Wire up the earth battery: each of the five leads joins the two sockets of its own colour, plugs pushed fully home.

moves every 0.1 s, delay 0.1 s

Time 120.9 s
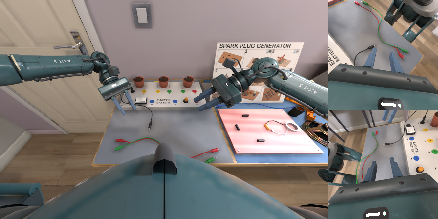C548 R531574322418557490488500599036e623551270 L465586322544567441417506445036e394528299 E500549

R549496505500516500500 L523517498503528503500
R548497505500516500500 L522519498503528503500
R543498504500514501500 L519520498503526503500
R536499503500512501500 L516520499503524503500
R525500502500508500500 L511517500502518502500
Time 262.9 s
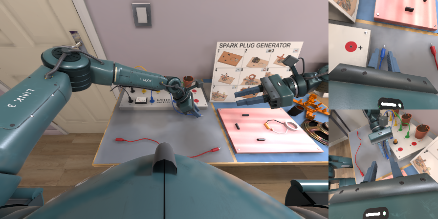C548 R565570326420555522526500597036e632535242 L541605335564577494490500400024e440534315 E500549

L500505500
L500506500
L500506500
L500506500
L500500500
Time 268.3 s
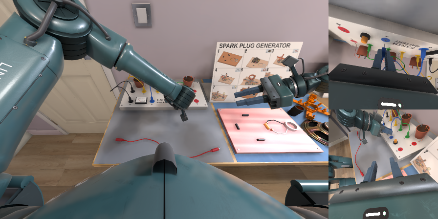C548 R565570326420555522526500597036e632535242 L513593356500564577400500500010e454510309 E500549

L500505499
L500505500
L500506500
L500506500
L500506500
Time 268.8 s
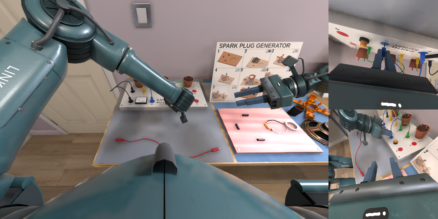C548 R565570326420555522526500597036e632535242 L513595356500564577400500500010e454512310 E500549

L500507500e497509503
L499509500e495512504
L499509499498500500500e494511504
L499510499497500500500e494511504
L499512498496500500500e496509503
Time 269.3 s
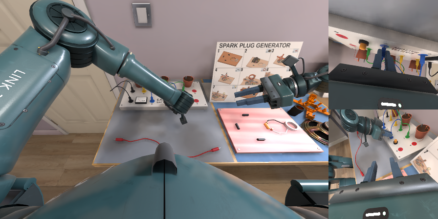C548 R565570326420555522526500597036e632535243 L513597356500563578400500500010e453515311 E500549

L499514498495500500500e498507502
L499515497495500501500
L498516497495500501500
L498516496494500501500
L498518496
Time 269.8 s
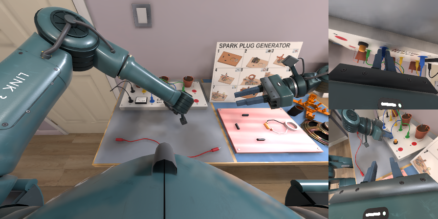C548 R565570326420555522526500597036e632535243 L513598356500564577400500500010e453517312 E500549

L500501501500500500500
hold
hold
hold
hold
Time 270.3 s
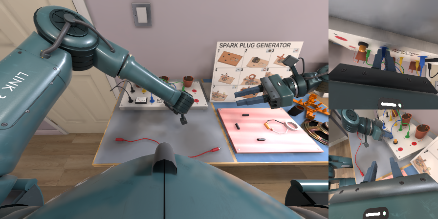C548 R565570326420555522526500597036e632535242 L513598356500564577400500500010e453517311 E500549

hold
hold
L500500502
L500498502
hold
hold
L500500500500500500500
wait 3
L500500500500500500526
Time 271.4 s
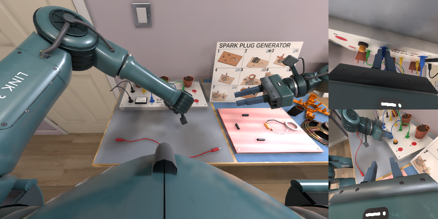C548 R565570326420555522526500597036e632535242 L513598356500565576400500500010e453517311 E500549

hold
hold
hold
hold
hold
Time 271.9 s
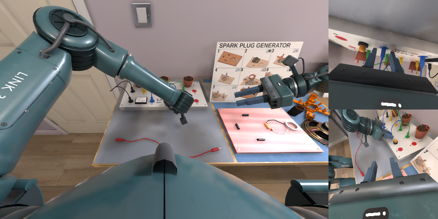C548 R565570326420555522526500597036e632535242 L513598356500565576400500500036e453517311 E500549

hold
L500497499
L500494497
L500487493
L500480489
R495501499 L495474486499498500500
R489502498 L489471484496495499500
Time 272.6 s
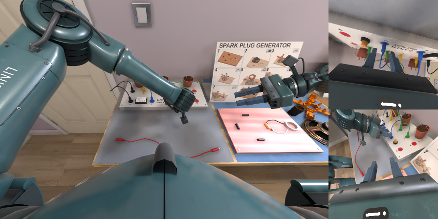C548 R565570326420555522526500597036e632535242 L513592353500565576400500500036e451513310 E500549

R478504496500499499500 L481472485491491499500
R467505493500498499500 L475477486487488498500
R457507492500498499500 L471483488484485497500
R451508491500498499500 L470487489482482495500
R448509490500498498500 L470491490481480494500
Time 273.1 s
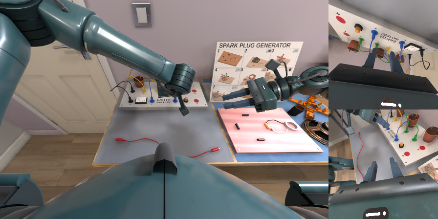C548 R551573323420556520524500597036e632535247 L502579345489578562402501482036e440503308 E500549

R447509489500498498500 L470493491481480493500
R447509489499498499500e488489538 L470494491481480491500
R447509490499498499500 L470495491482480490500
R448509491500498498500 L470496491483480489500
R448510490500498499500 L471496491484480487500
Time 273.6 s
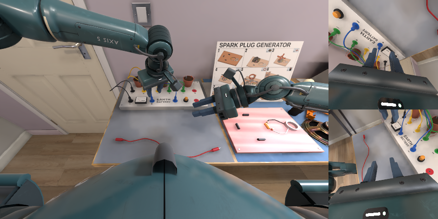C548 R522577318421559516520500598036e626529266 L486575340486596526416502446036e422505306 E500549

R448510490500498499500 L471496491485480486500
R448511490500498498500e456480550 L470496492486481485500e458511485
R449512489500498498500e456498545 L470497492487481484500e457512481
R449513490499498499500e459519540 L470497492488480483500
R449512492e458530535 L471497492490480482500
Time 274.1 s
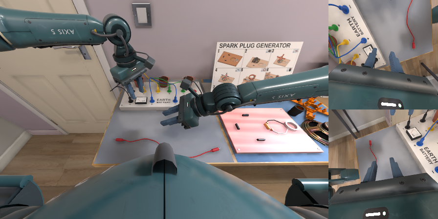C548 R494584312422562512515499599036e606522293 L470573335509600496442502419036e400512299 E500549

R448513492500499499500 L470497492491481482500
R449514491500499499500 L470497492493481481500
R450516491500498499500e450526521 L469498492494480481500
R453518493500498498500e452523516 L469498493495480480500
R456520493e453522511 L469498493497481479500
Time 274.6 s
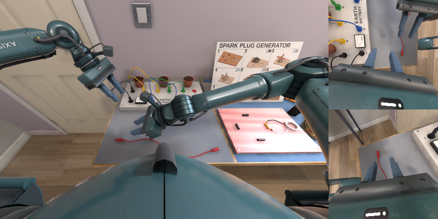C548 R466591307423563509511500599036e581537309 L453571331545589491477502403036e377523280 E500549

R466519494500499499500 L469498493499481480500
R476517496 L469498492500481480500
R487512499 L472498493501482482500
R495506500 L476499495501485485500
R499502501 L483499496501489489500
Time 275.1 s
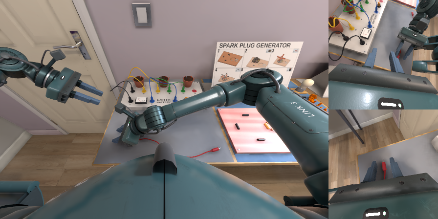C548 R449600304424565507509500600036e563546313 L438570327573568509511502401036e364534252 E500549

R500501500 L488500498501493493500
L494500499501496496500
hold
hold
hold
